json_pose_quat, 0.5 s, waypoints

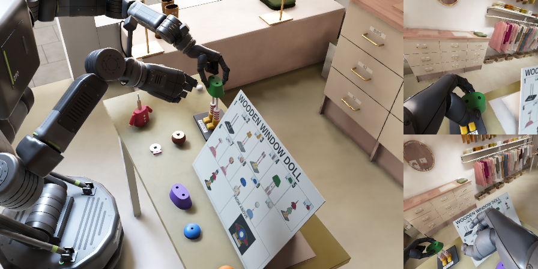R 571 -131 376, 28 71 -65, 93 -37 0, 24, tips 15 20 124, 15 74 125, 6 43 74, -10 40 66, -21 39 60. L 655 112 195, 25 -63 -73, -93 -37 0, 39, tips 16 -18 124, 24 -70 125, 7 -73 125, -10 -43 56, -22 -42 51. Base. Camera 647 -947 982, -2 72 -70, 100 4 1
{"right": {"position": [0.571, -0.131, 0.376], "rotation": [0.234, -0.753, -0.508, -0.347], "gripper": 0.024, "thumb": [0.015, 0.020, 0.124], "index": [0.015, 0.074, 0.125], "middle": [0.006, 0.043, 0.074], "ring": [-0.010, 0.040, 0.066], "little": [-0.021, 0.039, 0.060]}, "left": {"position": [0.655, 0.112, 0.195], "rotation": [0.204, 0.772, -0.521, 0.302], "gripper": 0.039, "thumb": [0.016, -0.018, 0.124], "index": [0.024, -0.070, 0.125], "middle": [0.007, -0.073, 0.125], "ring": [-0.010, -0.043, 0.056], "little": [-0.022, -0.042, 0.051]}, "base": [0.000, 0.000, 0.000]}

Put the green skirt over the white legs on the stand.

{"right": {"position": [0.571, -0.130, 0.376], "rotation": [0.233, -0.750, -0.511, -0.350], "gripper": 0.025, "thumb": [0.015, 0.019, 0.124], "middle": [0.006, 0.044, 0.074], "little": [-0.022, 0.040, 0.059]}, "left": {"position": [0.657, 0.112, 0.175], "gripper": 0.024, "thumb": [0.016, -0.029, 0.122], "index": [0.024, -0.066, 0.124], "middle": [0.006, -0.067, 0.124], "ring": [-0.010, -0.044, 0.056], "little": [-0.021, -0.040, 0.052]}}
